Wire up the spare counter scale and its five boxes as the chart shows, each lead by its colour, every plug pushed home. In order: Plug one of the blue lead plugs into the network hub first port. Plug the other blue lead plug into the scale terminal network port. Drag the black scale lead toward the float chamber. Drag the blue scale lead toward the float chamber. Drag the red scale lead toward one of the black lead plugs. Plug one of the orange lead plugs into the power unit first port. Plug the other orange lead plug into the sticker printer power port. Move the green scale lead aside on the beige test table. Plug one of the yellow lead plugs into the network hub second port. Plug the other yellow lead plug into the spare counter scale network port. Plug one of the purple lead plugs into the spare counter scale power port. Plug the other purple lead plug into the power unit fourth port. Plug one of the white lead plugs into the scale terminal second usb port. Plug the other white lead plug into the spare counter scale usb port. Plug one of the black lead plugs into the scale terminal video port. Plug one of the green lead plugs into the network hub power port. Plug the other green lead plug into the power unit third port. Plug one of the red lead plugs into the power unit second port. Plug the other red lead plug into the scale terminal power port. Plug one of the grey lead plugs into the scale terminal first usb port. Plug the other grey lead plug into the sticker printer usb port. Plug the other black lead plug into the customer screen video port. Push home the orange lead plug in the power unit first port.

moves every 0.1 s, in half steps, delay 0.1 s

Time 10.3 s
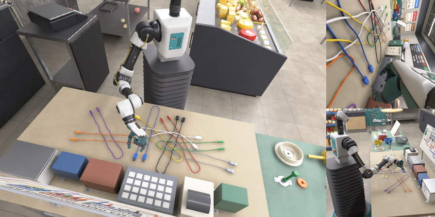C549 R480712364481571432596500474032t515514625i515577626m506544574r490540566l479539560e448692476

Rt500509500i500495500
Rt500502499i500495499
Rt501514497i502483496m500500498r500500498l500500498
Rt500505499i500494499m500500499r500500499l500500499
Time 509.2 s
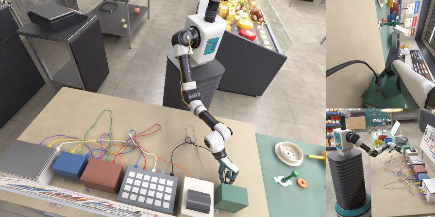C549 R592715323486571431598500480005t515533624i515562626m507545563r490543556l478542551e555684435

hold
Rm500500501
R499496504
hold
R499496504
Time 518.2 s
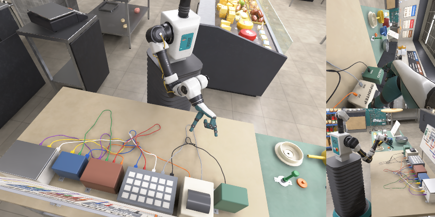C549 R562673367486571431598500480072t515488623i515606624m506543574r490540566l479539560e533689459

R478500499506500503500t500515502i499485502
R454506496511500506500t500517500i499482498
R427514490513500508500t500514498i500485496
R413520488513500508500t500509492i501487484
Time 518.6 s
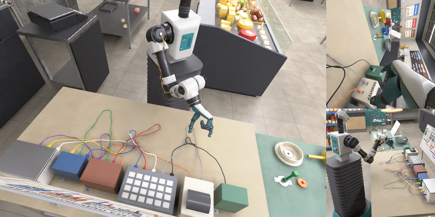C549 R556674366485574434598503480049t515502624i515589624m506543574r490540566l479539560e528690456

R401522488511502506500t501511485i502489485
R401522488509502505500t501510486i501490489
R401522488507500505500t501511490i501490497
R401522486508500503500t501511496i501488500
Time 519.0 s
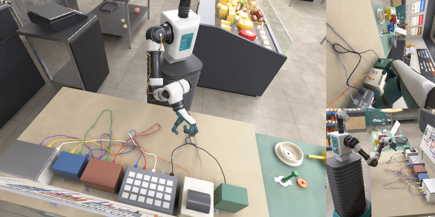C549 R535680363480578440598509480029t516515609i516575608m506543574r490540566l479539560e504691449

R399524484508500503500t501511498i501490500
R399526484508502503500t501510499
R401524484508502503500
R401524484507500505500t500504500
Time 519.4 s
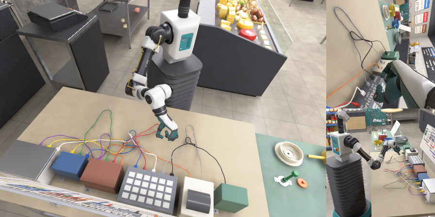C549 R512687360478581446597513480009t517529606i518564608m506543574r490540566l479539560e466681449

R401526484507500505500t500498499i501494498m500500499l500500499
R403528484508500503500t500498500i500499500m500501500
R402530482508502503500t501502499i501496498
R404530480507502505500t501510496i502493496m500500497r500500497l500500498
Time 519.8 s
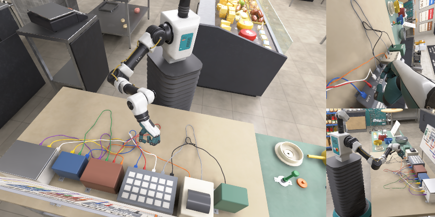C549 R493692357476583450597517481009t517529606i518561607m506543574r490540566l479539559e449669451

R406532479509502505500t500501501i500502501m500500501r500500501l500500501
R408536479509502505500r500500501l500500501
R418536478509502505500m500500502
R432534478509502505500
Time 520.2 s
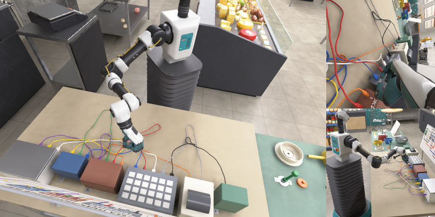C549 R471701352472585456596522480007t518531607i518563608m506544574r490540566l479539560e441659452

R454530481509502505500
R476526486507502505500
R491514495
R498502500502500502500
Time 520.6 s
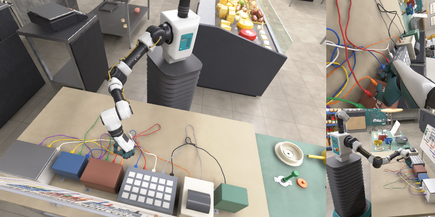C549 R465707349469587461595525481008t518531607i518563608m506543574r490540566l479539560e447663448

R499496504
hold
R502498502
R500510498496500501500
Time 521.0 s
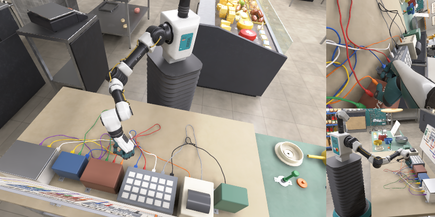C549 R464707349469587462595526481008t518531607i518563608m506543574r490540566l479539560e448664448

R501526496494498501500
R499538496494498501500
R499540494
R499536496496500501500
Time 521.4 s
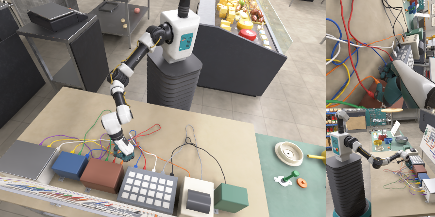C549 R464713347468585459595526481008t518531607i518563608m506543574r490540566l479539560e450667448

R500526498
R500514502
hold
hold
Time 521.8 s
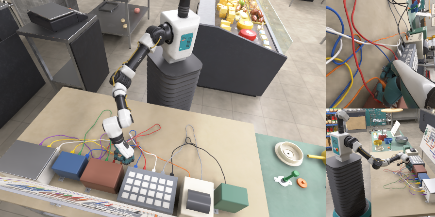C549 R464719346468585457595526480008t518531607i518563608m506543574r490540566l479539560e453670448

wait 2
Rt500505500i500495500
R502496502
Ri500495500
Ri501494500
Rt500501500
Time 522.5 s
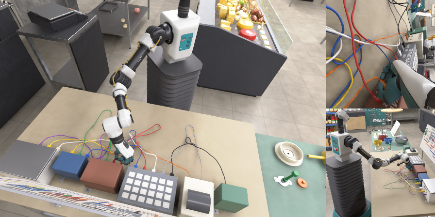C549 R464719346468585457595526480001t518535607i518558608m506543574r490540566l479539560e453670448

Rt500502499i501494499
Rt500502499
Rt500499499i500499499
Rt500502498i500496498m500500499r500500499l500500499
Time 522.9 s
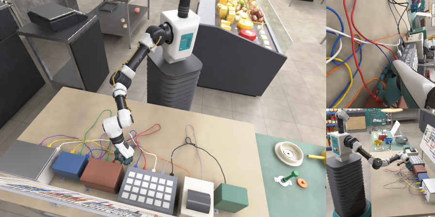C549 R464719346468585457595526480000t518536607i519554609m506543574r490540566l479539560e453670448

Rt501505497i501494496m500500497r500500497l501500497
hold
Ri501495497m500500497r500500497l501501497
Rt500503499i501496498m500500497r500500497l500500497
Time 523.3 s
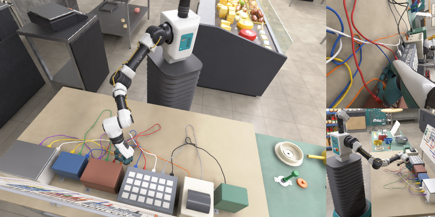C549 R464719346468585457595526480000t518536606i519553608m506543572r490540564l479539557e453670448

Ri500497499m500500497l500500498
Rm500500497r500501498l500501498
Ri501496498l500501499
R498494498t500506497i501494496m500501498r499501498l500501499
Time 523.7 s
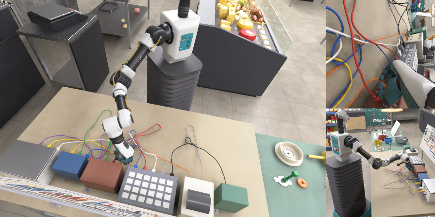C549 R464719346468585457595526480000t518535606i519553608m507544568r491540561l479539554e453670448

R497492495m500501497r499501498l500501498
R497490492t501507497i502493496r500501498
R495490489t501508496i502492495m500500497r500501498l500501498
R495492489t501509496i502491495r500501498
